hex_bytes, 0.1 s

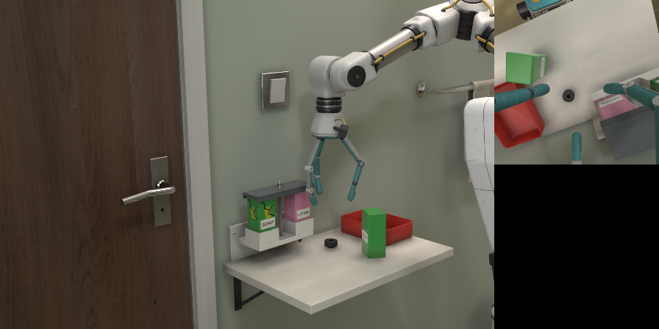R 180 408 1433, -1 100 1, -97 -1 24, 91, tips 0 -52 199, 45 26 199, -45 26 199. Camera 1351, -1 22 98, 100 3 0

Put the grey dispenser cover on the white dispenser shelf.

8B18997547E77EE93879A8007F680D800800800800800800
